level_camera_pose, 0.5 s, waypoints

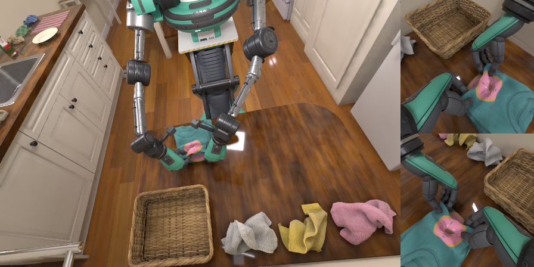R -211 711 376, 17 78 60, 46 48 -75, 1, tips 18 40 124, 24 57 127, 3 56 126, -13 50 122, -28 50 110. L -118 712 394, -28 78 56, 31 -48 82, 1, tips 16 -43 122, 16 -60 126, 3 -58 125, -13 -52 122, -28 -54 109. Base. Camera 1556, -17 82 55, 98 20 0
R447678344517578560546548425001t500500500i500500500m500500500r500500500l500500500 L470678348472578556531452582001t500500500i500500500m500500500r500500500l500500500 B500500500

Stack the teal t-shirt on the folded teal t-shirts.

R447678343517580557546545423000t503534481i495475489m501489495r500499500 L471678347472580553530455584000t504471484i504523490m501509495
